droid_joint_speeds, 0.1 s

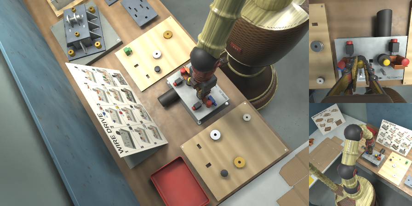R joints -8 9 33 104 -1 33 19, 510 69 92, 0 -1 -100, -17 -99 1, 15. Torso joints 268. Camera 776 287 1007, -11 -33 -94, -72 68 -15

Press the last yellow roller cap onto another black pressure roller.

[0.01, 0.00, 0.00, 0.00, 0.00, 0.00, -0.01, 0.77, 0.000]
